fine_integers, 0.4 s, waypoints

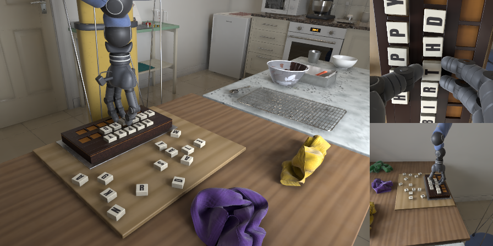R 587 -279 72, 1 0 -100, -98 -18 -1, 24, tips 0 -23 177, 15 23 178, -15 24 178. Base. Camera 1334 -626 475, -69 56 -46, 61 79 4
58739,-27935,7241,-24074,20117,-88,2389,0,-2298,17678,1517,2325,17843,-1517,2356,17831,0,0,0

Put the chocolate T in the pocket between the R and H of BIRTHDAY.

58768,-27896,7001,-24058,20114,-104,2176,0,-2303,17681,1517,2325,17843,-1517,2356,17831,4,6,3
